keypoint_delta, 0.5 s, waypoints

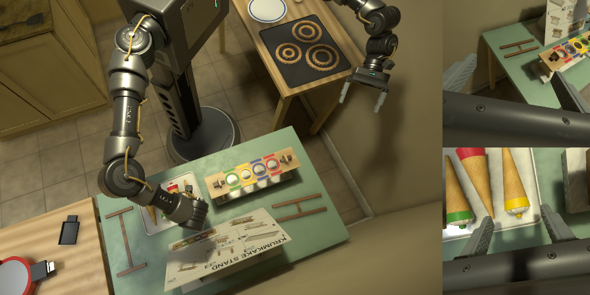R -149 1061 172, -13 94 32, 93 0 37, 70. L 459 823 485, -30 50 -81, -94 0 35, 110. Base. Camera 1149, -3 93 37, 100 3 0

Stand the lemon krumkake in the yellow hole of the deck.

R497547509503499501495500498 L500500500
